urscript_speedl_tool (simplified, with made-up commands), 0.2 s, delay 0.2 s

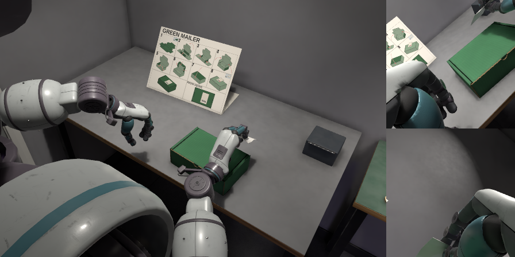R 170 728 791, 58 39 72, 24 -92 30, 0, tips 21 49 152, 33 65 154, 9 67 154. L -177 759 813, 0 100 0, -77 0 -64, 25, tips 22 -35 153, 30 -81 155, 6 -81 154. Base. Camera 900, 1 66 75, 100 -2 0

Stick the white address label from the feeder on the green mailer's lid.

right: speedl(in_tool([0.100, -0.090, -0.090, -0.07, 0.00, 0.00]), a=5)
right: rq_move(255)
right: set_thumb([0.000, 0.000, 0.000])
right: set_index([0.000, 0.000, 0.000])
right: set_middle([0.000, 0.000, 0.000])
left: speedl(in_tool([0.000, 0.000, 0.000, 0.00, 0.00, 0.00]), a=5)
left: rq_move(198)
left: set_thumb([0.000, 0.000, 0.000])
left: set_index([0.000, 0.000, 0.000])
left: set_middle([0.000, 0.000, 0.000])
set_base([0.000, 0.000, 0.00])
